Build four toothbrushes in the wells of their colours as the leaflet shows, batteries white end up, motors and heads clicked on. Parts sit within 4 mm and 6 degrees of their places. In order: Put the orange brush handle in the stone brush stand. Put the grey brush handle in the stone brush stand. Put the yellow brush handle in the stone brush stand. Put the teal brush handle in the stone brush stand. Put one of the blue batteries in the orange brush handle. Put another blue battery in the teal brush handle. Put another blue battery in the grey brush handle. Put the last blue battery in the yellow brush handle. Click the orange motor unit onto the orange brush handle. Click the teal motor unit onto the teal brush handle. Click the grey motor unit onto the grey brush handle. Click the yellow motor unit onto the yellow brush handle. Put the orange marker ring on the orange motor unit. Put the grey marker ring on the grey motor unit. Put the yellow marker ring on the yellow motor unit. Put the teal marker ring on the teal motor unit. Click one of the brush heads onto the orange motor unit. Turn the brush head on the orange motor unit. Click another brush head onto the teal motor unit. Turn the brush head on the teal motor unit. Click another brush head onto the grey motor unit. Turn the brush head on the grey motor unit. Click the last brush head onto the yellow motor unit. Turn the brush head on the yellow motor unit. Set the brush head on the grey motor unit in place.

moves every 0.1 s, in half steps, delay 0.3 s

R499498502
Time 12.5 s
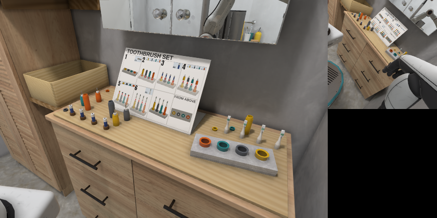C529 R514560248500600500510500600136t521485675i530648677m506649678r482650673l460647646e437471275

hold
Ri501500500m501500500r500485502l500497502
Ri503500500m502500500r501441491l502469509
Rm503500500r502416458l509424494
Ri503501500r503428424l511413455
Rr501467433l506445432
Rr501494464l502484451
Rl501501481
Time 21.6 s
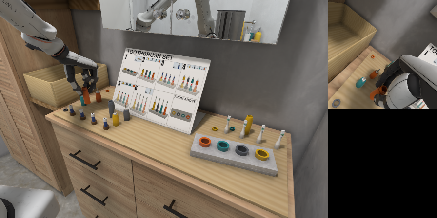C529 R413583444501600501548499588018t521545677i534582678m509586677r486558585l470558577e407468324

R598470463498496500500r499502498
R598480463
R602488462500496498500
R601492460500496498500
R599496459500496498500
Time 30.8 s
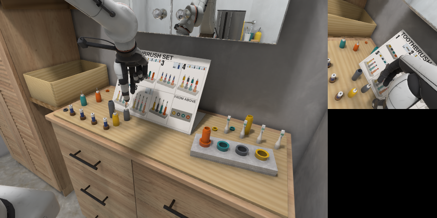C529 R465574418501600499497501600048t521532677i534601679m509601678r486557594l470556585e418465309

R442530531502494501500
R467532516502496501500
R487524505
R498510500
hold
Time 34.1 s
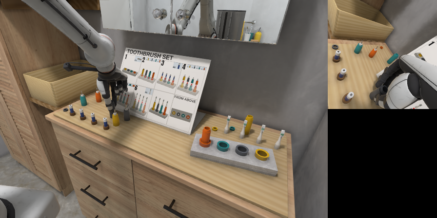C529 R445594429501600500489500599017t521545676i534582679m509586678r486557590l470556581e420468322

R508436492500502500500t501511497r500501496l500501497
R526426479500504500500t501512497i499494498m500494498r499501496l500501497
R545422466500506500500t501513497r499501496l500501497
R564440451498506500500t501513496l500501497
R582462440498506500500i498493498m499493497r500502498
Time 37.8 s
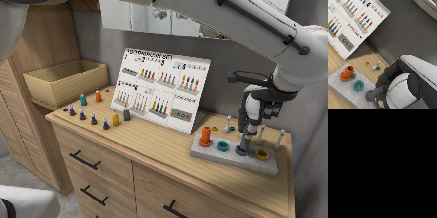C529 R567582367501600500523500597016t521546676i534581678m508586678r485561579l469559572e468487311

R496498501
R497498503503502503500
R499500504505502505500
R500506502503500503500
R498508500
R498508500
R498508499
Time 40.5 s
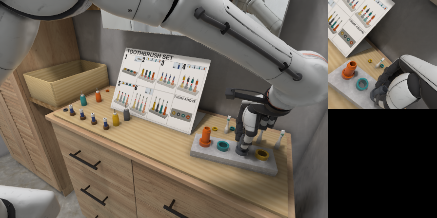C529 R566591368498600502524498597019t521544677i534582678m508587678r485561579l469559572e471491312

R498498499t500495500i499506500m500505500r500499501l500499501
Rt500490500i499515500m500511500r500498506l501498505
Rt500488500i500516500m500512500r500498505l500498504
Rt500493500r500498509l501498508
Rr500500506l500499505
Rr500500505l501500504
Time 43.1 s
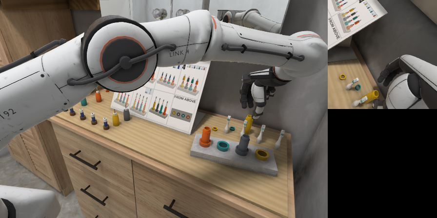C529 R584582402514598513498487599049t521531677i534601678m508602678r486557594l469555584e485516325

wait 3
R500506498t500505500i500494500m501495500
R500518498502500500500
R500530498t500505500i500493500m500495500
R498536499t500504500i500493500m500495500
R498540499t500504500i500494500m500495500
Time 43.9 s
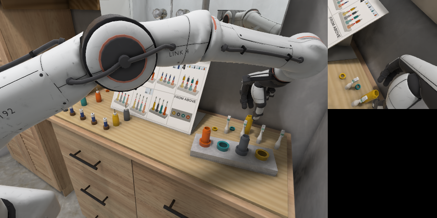C529 R585583402514598514498486599047t521532677i534600678m509601678r486557594l469555584e485516325

R498536499t500504500i500493500m500495500
R498520499t500505500i500493500m500495500
R498504499t500505500i500493500m500495500
Rt500505500i500493499m500495500
Rt500505500i500493499m500495500
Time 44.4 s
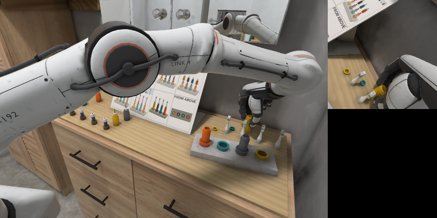C529 R585593402514598515498486599030t521540677i534589679m509592678r486557594l469555584e486518325

Rt500500499i500498500m500495500
Rt501505498i499498499m500498499r500500499
Rt501511497i498496498m500497498r500501496l501501497
Rt501514497i499495498r500500496l501501496
R498494499t501510498i499496499r500500496
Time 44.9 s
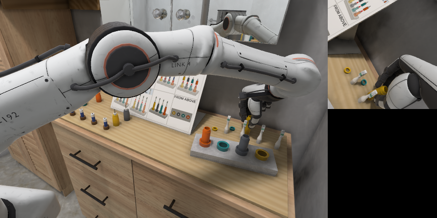C529 R585594402514598515498485599020t521542677i534581679m509586679r486557594l469555584e486518325

R498482499r500500496l501501496
R500466498500502500500i499495498m499495498r500500496
R503448495500506500500t501509498r500501496l501501497
R508436492500512500500r500501496l500501497
R526428481498522500500t501510497r500501496l500501497
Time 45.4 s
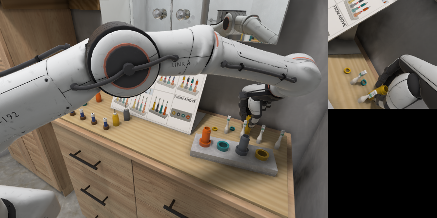C529 R585592402514598515498485599018t521545676i534582678m509587678r486557588l470557579e485517325

R545428466496530499500t501511497r500501496l500501497
R557442447498530499500t501512497i499494499m500495498r500501497l500501497
R552460429498522500500t501512497i498494498r499501497
R518478417498508500500r499502498
R478490411498496499500
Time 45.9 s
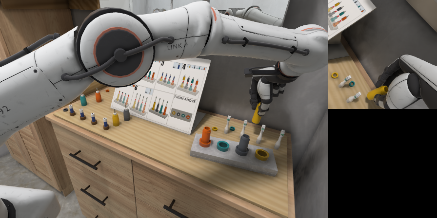C529 R591577398516598511514487598018t521545676i534581678m509586678r486558583l470558575e484513323

R448496414498494499500
R438504417496496501500
R438524425496500501500
R446540441496506501500
R462546462497506503500
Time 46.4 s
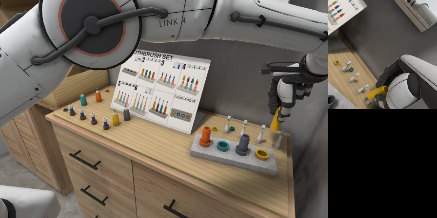C529 R592571376517598508521488597017t521545676i533581678m509586678r486560580l469559573e480501314

R482538484
R495524497
R496510501
R496498501498502500500
hold
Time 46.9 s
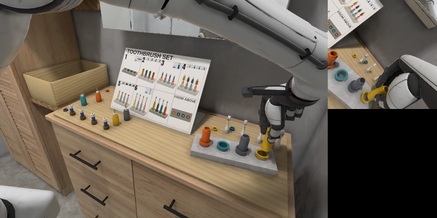C529 R581581363517598506524490597017t521545676i533581678m509586678r486560580l469559573e470489308

hold
hold
R498500500
R495502503
R495504503
R496506501500500498500
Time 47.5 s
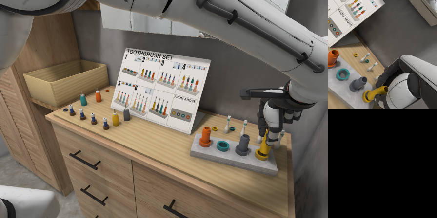C529 R581582363516599505524491597017t521545676i533581678m509586678r486560580l469559573e471490308

R498508499
R498508500
R498508500
R498508499
R498508499
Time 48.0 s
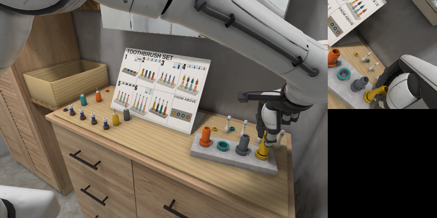C529 R580584363517598504524491597017t521545676i533581678m509586678r486560580l469559573e470489309

R498508499
R498508500
R498508500
R498508499
R498508499
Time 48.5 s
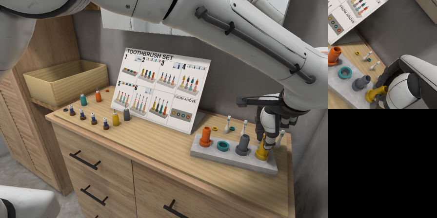C529 R580587363517598505524491597017t521545676i533581678m509586678r486560580l469559573e471490309

R498508499
R498508500
R498508500
R498508499
R498506499
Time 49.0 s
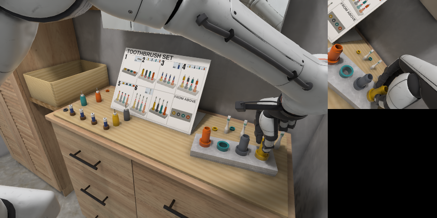C529 R580590363517598505524491597017t521545676i533581678m509586678r486560580l469559573e472491309

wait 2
Rt500508498i500496499m500496498
Rt500502500i500499500m500499500
Rt500499500i500501500m500501500
Rt500499500i499502500m500502500
Rt500498500i500502500m500502500
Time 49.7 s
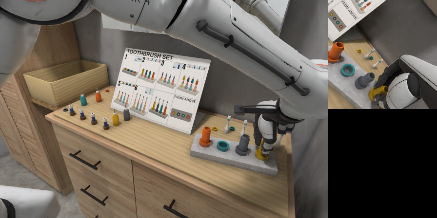C529 R580591363517598505524491597018t521545676i534581678m509586678r486560580l469559573e472492309

Rt500498500i500503500m500503500
Rt500493500i500510500m500506500r500499502l500499502
Rt501492500i500513500m500508500r501496505l500499504
Rt501495500r500498508l500498505
Rr500499506l501498508
Rr500500504l501498506
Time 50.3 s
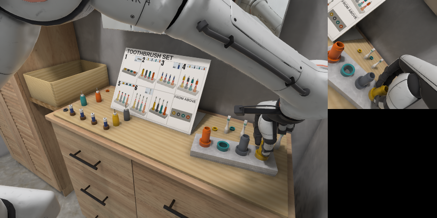C529 R580592363517598505524491597030t520539677i533589678m509592678r486559581l469559574e473492309

Rr500500503l501499505
R498494500r500500503
R498482500r500500503l501500502
R498466500r500500503
R498444499r500500503
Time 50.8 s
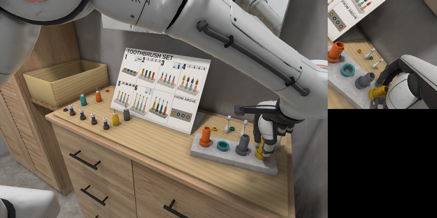C529 R580592363517598505524491597040t521536677i534597678m509597678r486557589l469556582e473492309

R488432503500498500500
R463434516
R434448533500496500500
R412464545498496499500
R401478547498496499500
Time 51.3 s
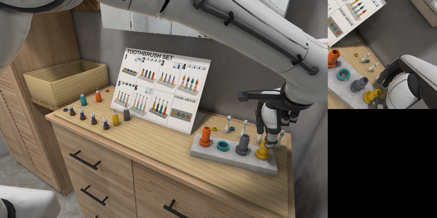C529 R580581364517598505524491597040t521536677i534597678m509597678r486557594l470556584e469488309

R397488550498494499500
R399490550500494498500
R396494553500494500500
R396494553498492500500
R402494551498492499500
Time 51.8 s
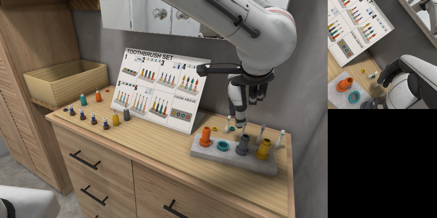C529 R557572375519598504520492598040t521536677i534597678m509597678r486557594l470556584e451475310

R398494554500490498500
R398494554500488498500
R402494555498488499500
R402494555498488500500
R402494555500486500500
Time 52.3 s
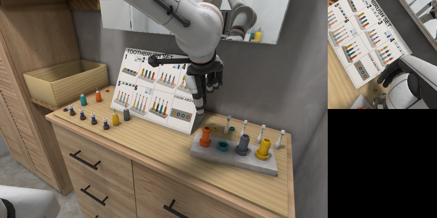C529 R530571390521598504513493599040t521536677i534597678m509597678r486557594l470556584e434468310

R401494558500484498500
R401494558500484498500
R403496557500484498500
R403494557500484498500
R403494557500484500500
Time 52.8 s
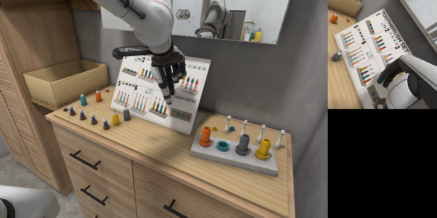C529 R504570406523597505501495600040t521536677i534597678m509597678r486557594l470556584e423465309

R403494559502486500500
R405494559501488498500
R402494560500488498500
R404494561500490498500
R406496563500492500500
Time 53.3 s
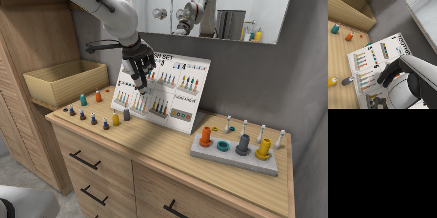C529 R478569422525597507487496599040t521536677i534597678m509597678r486557594l470556584e417464309

R407498566502494500500
R410500568501496498500
R411500572
R416502575500498500500
R425508580500500498500
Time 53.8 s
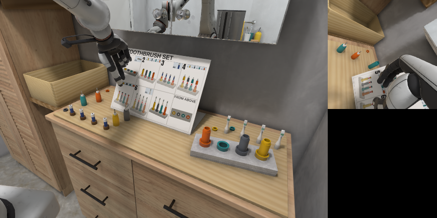C529 R453568440527596508479498598040t521536677i534597678m509597678r486557594l470556584e415465315

R446516588
R485528588502498500500
R523538585502498500500
R549544574502498500500
R554542559504498499500
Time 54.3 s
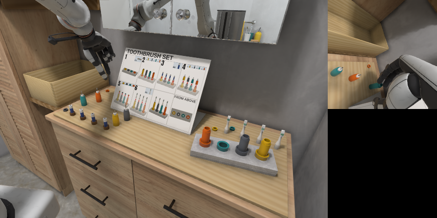C529 R432571464530595506478500598040t521536677i534597678m509597678r486557594l470556584e413473336

R543536539504498499500
R528528520
R516514506
hold
hold
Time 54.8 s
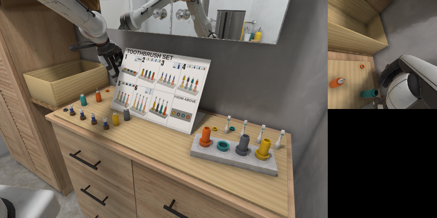C529 R441582481530595506476501597040t521536677i534597678m509597678r486557594l470556584e418483351

hold
hold
hold
R503498497
hold
hold
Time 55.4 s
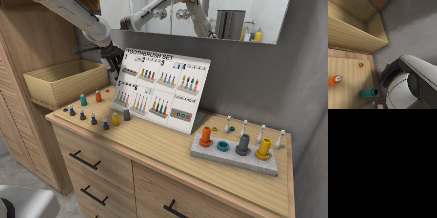C529 R443583481531595507476500597040t521536677i534597678m509597678r486557594l470556584e418483351

hold
R500508498
R499518496
R499530496
R500534498
R500538498
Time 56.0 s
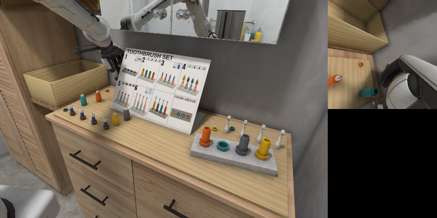C529 R443584481531595507476500597040t521536677i534597678m509597678r486557594l470556584e419483351

R500534498
R500518498
R500506498
hold
hold
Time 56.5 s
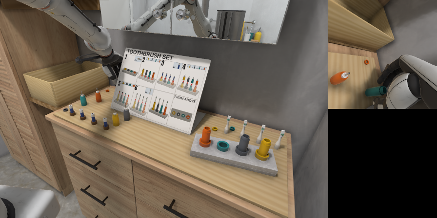C529 R443593481531595507476500597040t521536677i534597678m509597678r486557594l470556584e419485354

hold
Rt500503500i500497500m500497500
Rt500505500i500495500m500495500
Rt500505500i500495500m500495500
Rt500505500i500494500m500495500
Rt500504500i500494500m500495500
Rt500504500i500494500m500495500
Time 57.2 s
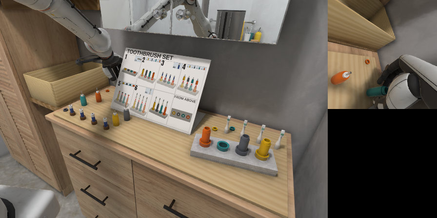C529 R443594481531595507476500597033t521539677i534593678m509593678r486557594l470556584e419486355

Rt500504500i500494500m500495500
Rt500504500i500494500m500495500
Rt499500500i500494500m500500499
Rt500504499i500498499m500498499
Rt500510497i499497498m500497498r500501497l500500498
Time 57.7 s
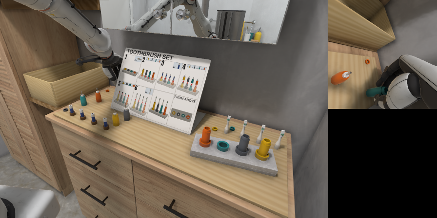C529 R443594481531595507476500597020t522544677i534585678m509587678r486557594l470556584e419486355

Rt502514496i499497498m500495498r500500496l501500496
Rt501510498r500500496
Rt501509498r500500496l501501496
Ri499495499r500500496l501501496
Rr500500496
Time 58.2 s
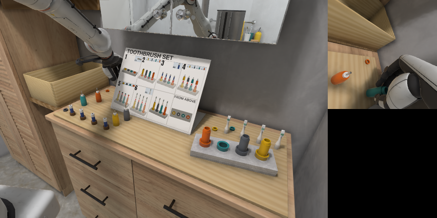C529 R443594481531595507476500597018t522546676i534584678m509587678r486557591l470556582e419486355

Rt501510497r500501496l500501497
Ri499495498m500495498r500501496l500500497
Rt501511497r499501496l500501497
R501490498m500494498r499501496l500501497
R501476498
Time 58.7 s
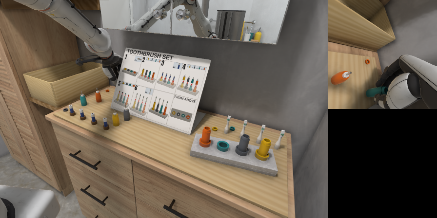C529 R443594481531595507476500597018t522545677i534583678m509586678r486557585l470557576e419486355

R494460491r500502498l500501498
R481450480t501512497l500501499
R462442462500504500500i499494498r500502499
R443440446500506500500t502513497r499502499
R443442430500506500500m499493498
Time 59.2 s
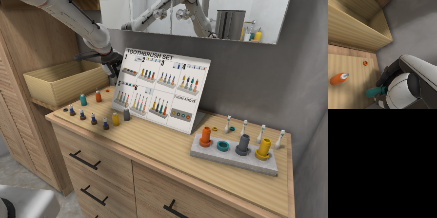C529 R442589480530595507476500597018t522545676i534583678m509586678r486559580l469559573e419484353

R464446414500506500500
R501454407498508500500
R537464408496508501500
R565476414496508501500
R581480418496508501500
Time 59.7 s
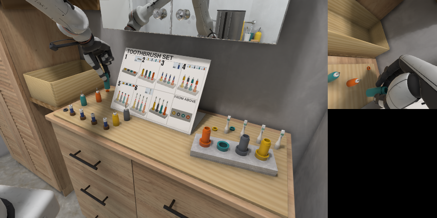C529 R431573460531595508482498598018t522546677i534583678m509586678r485561579l469559572e412470330

R588482422496508501500
R591486426498510500500
R596488429498510500500
R597490433498510499500
R595490435498510499500
